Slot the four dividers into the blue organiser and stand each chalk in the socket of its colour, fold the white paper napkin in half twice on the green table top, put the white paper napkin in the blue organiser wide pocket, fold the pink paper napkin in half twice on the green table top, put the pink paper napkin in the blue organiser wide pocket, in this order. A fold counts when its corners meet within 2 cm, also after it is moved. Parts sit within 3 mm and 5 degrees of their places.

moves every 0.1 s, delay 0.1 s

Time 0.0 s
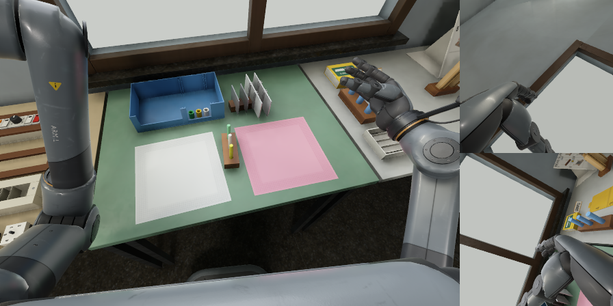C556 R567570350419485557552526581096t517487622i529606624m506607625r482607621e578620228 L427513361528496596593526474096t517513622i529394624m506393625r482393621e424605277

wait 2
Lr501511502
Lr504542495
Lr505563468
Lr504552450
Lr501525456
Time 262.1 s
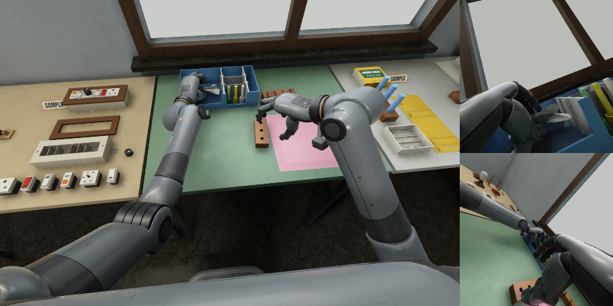C556 R532610348479596520430471566064t517506623i527586624m506587624r487540567e589616253 L475631417529563572508574433024t517473623i525433624m506433624r487460567e459607279

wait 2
Lt500499500m500501500
Lt500495500i499506500m500505500
Li499509500
Li500504500m500505500
Lt500496500i500505500m500505500
Lm500505500
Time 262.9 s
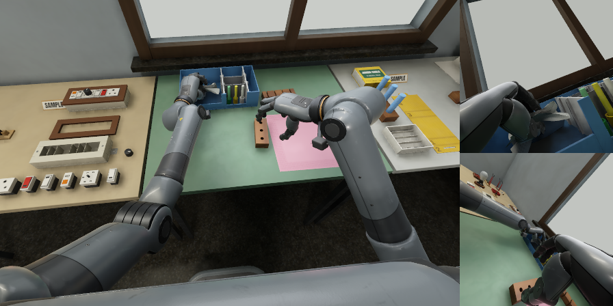C556 R532610348479596520430471566064t517506623i527586624m506587624r487540567e589616253 L475631417529563572508574433014t517469623i525440625m506438624r487460567e459607279

Lt500497500
hold
Lt500501500
Lt500499500i500501500
L500499500t500497499i500502499m500502499r500500498
Lr500500497
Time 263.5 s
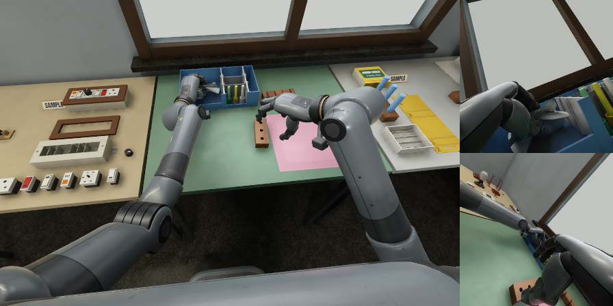C556 R532610348479596520430471566064t517506623i527586624m506587624r487540567e589616253 L475631417529563572508574433007t517466623i524443625m506443624r487460567e459607279

Lt500499500i500499500m500499500r500500501
Li500499500m500499500r500500501
Lt500499500i500500501m500501500r500499500
Li500501500m500501500r500500497
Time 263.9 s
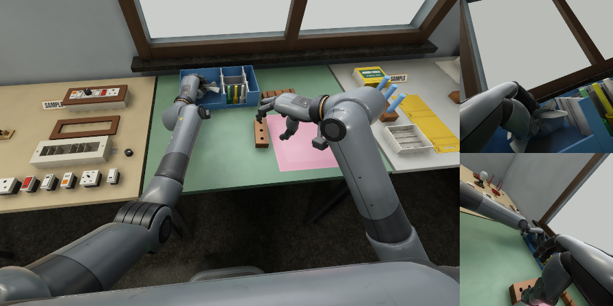C556 R532610348479596520430471566064t517506623i527586624m506587624r487540567e589616253 L475630417529563572508574433004t517464623i524443624m506443624r487460566e459607279

Lm500501500
Lm500501500r500500497
hold
Lt500499500i500501500
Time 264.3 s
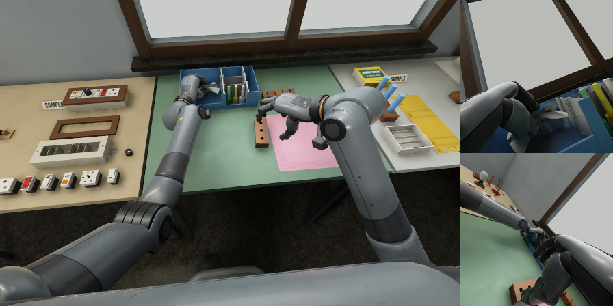C556 R532610348479596520430471566064t517506623i527586624m506587624r487540567e589616253 L475630417529563572508574433002t517463623i524444624m506444624r487460563e459607279

hold
L500499500t500499500
Lt500498500m500501500
L500496498501500500500i500501500
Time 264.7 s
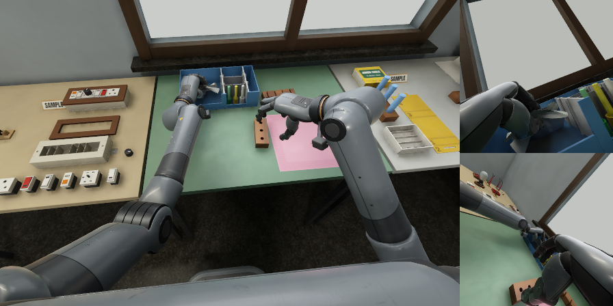C556 R532610348479596520430471566064t517506623i527586624m506587624r487540567e589616253 L475630417529563572508574433001t517462623i524445624m506445624r487459562e459607279

L501490495505500501500r500499499
L501485491509500501500i500502500m500501500
L501484486511500501500t500498499
L501487482510500501500
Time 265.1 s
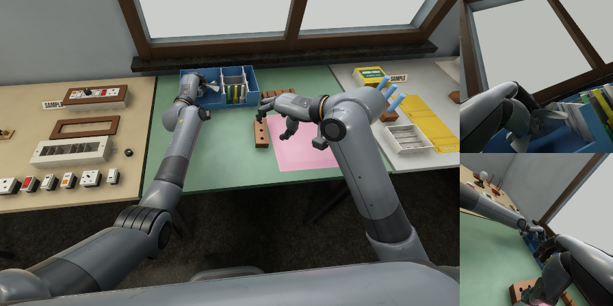C556 R532610348479596520430471566064t517506623i527586624m506587624r487540567e589616253 L476626415528558576507578438000t517462623i524445625m506445624r487459561e459609276

L502492479507500501500i500502499m500502499
L503497481504500500500
L502499488502500500500
Lm500501500
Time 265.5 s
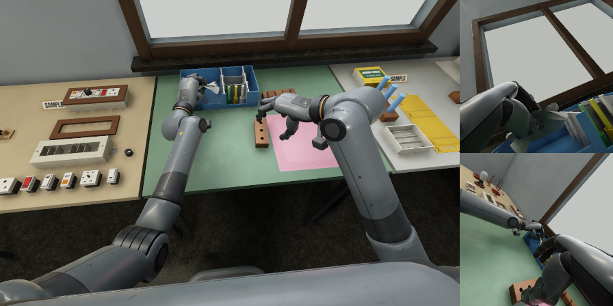C556 R532610348479596520430471566064t517506623i527586624m506587624r487540567e589616253 L477622407528550582506584447000t516462623i524446624m506446624r487458561e458615267

hold
hold
hold
L500500500
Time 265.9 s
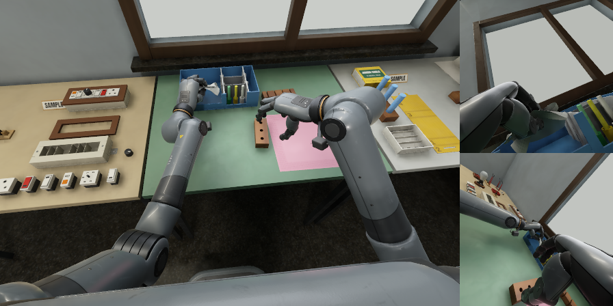C556 R532610348479596520430471566064t517506623i527586624m506587624r487540567e589616253 L477622406528549582506585447000t516462623i524446624m506446624r487458561e458615266

hold
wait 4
L500503496499503500500
L500507493498505500500
L499509491497504500500
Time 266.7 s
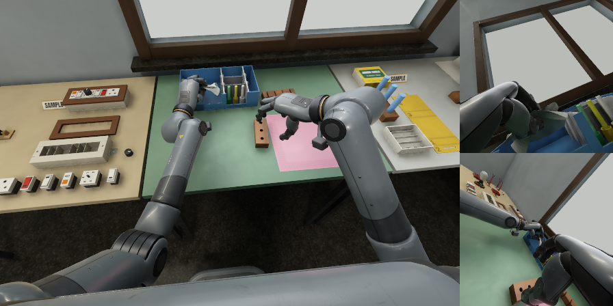C556 R532610348479596520430471566064t517506623i527586624m506587624r487540567e589616253 L477623405529550582505584447000t516462623i524446624m506446624r487458561e456616266

L500509492497502499500
L501509494497500499500
L501510496496500500500
L501510500496500500500
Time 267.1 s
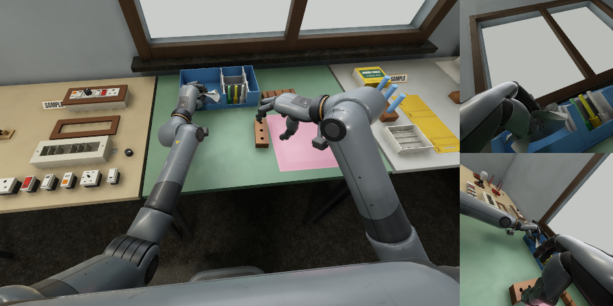C556 R532610348479596520430471566064t517506623i527586624m506587624r487540567e589616253 L477627402532553578504582443000t516462623i524446624m506446624r487458561e453617263

L500509503496500500500
L499505503497500500500
hold
hold
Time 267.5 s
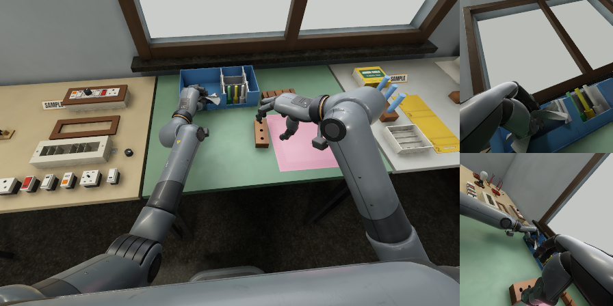C556 R532610348479596520430471566064t517506623i527586624m506587624r487540567e589616253 L477631402532557575504579439000t516462623i524446624m506446624r487458561e454617264

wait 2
Lt501498500i500501500m500499500r500501501
L500499501t500504500i500495500m500495500r500501503
Lt500509500i501489500m500489500r500501505
L500498501t500511500i501488500m500488500
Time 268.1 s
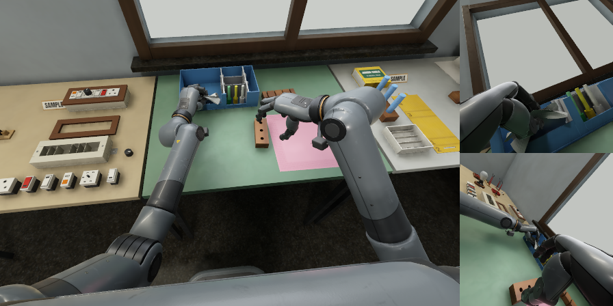C556 R532610348479596520430471566064t517506623i527586624m506587624r487540567e589616253 L477630403532557575504579438004t517463623i524444624m506443624r487459563e454617264

L500498501r500500503
L500498502
hold
L500497498500501500500
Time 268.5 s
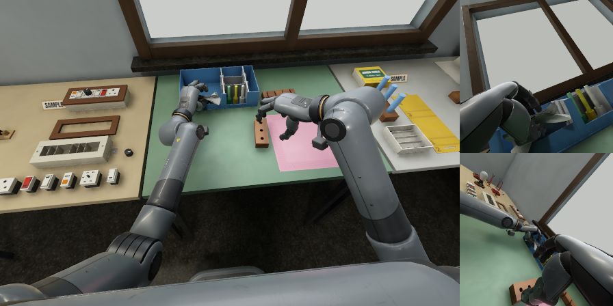C556 R532610348479596520430471566064t517506623i527586624m506587624r487540567e589616253 L477630403532558575504579438023t517473623i525433624m506433624r487460567e455616265

L500490483499506500500e476508487
L499485466498510500500e455512476
L493483460495510500500e450509473
L487482465493507499500e456504476
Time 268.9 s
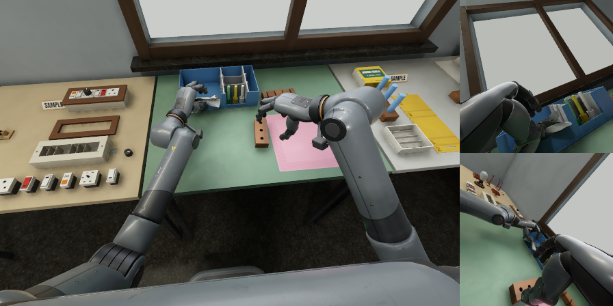C556 R532610348479596520430471566064t517506623i527586624m506587624r487540567e589616253 L477626394538560570498577436024t517473623i525433624m506433624r487460567e445619259

L483485474492503500500e468501482
L481489482492500501500e479500487
L481491488493498500500e487500491
L484493492495498500500e492500494
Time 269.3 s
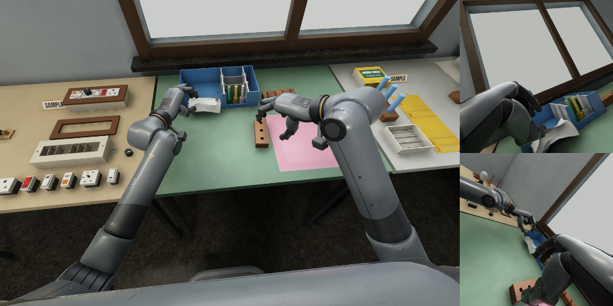C556 R532610348479596520430471566064t517506623i527586624m506587624r487540567e589616253 L470620383540567562496569428024t517473623i525433624m506433624r487460567e432620251

L490497495497499500500
hold
L500500500
hold
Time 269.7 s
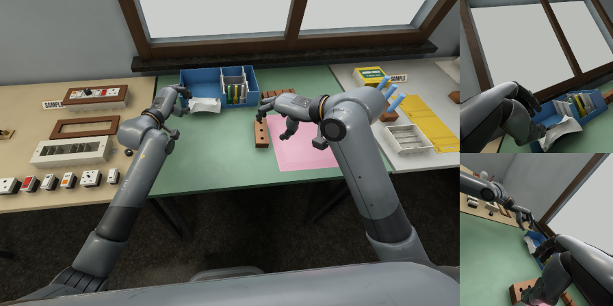C556 R532610348479596520430471566064t517506623i527586624m506587624r487540567e589616253 L466619381540570560497566425024t517473623i525433624m506433624r487460567e430620249

hold
hold
B504500500
B516500500
B530500500
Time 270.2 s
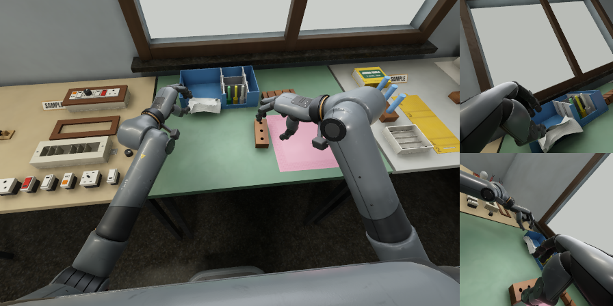C556 R532610348479596520430471566064t517506623i527586624m506587624r487540567e589616254 L467619382540569560497567425024t517473623i525433624m506433624r487460567e430620250

B537500500
B532500499
B518500499
hold
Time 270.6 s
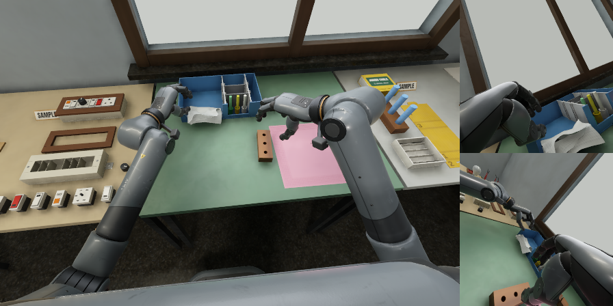C556 R532611347479596519430472566064t517506623i527586624m506587624r487540567e589616250 L467620380540570559497566425024t517473623i525433624m506433624r487460567e430620246

hold
hold
hold
hold
